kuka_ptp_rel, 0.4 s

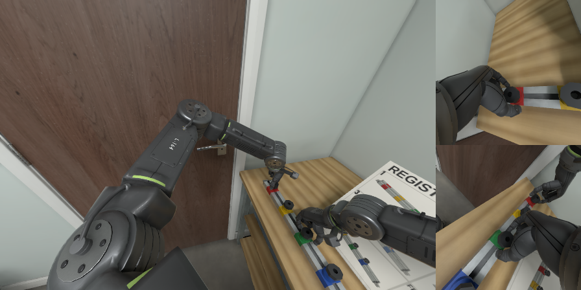R joints 102 20 -117 101 90 -41 15, 471 20 53, -8 -20 -98, 40 89 -21, 29, tips 13 11 104, 13 68 105, 5 37 62, -8 34 56, -18 33 49. L joints 105 38 -126 94 76 -50 66, 579 190 53, -20 -2 -98, -98 -4 20, 30, tips 13 -10 105, 13 -68 105, 5 -37 62, -8 -34 55, -18 -33 50. Torso joints 678. Base. Camera 116 64 546, 58 59 -57, 71 -70 0

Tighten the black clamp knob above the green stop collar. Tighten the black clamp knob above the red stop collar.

R: PTP_REL {A1 -8.55, A2 -5.32, A3 10.40, A4 -15.85, A5 18.72, A6 -23.74, A7 -65.26}
L: PTP_REL {A1 -1.35, A2 -8.83, A3 0.57, A4 -7.63, A5 8.24, A6 -19.53, A7 40.30}
L: GRIP(30.0)
SET_torso({t1 0.9})
